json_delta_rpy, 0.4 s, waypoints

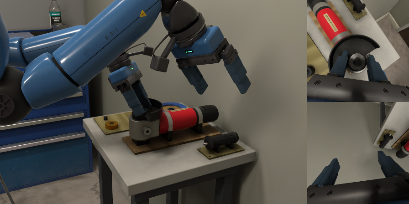R 553 -288 247, 57 -9 -82, -27 92 -28, 94. L 496 -28 111, 34 -34 -87, -69 -72 1, 47. Base. Camera 157 -781 449, 41 83 -36, 90 -44 2

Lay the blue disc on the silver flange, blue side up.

{"right": {"position": {"x": 0.1, "y": 0.0, "z": 0.1}}, "left": {"position": {"x": 2.7, "y": 2.1, "z": 28.3}, "grip": 0.36}, "base": {"forward": -0.1, "left": 0.0, "turn_left": 0.0}}
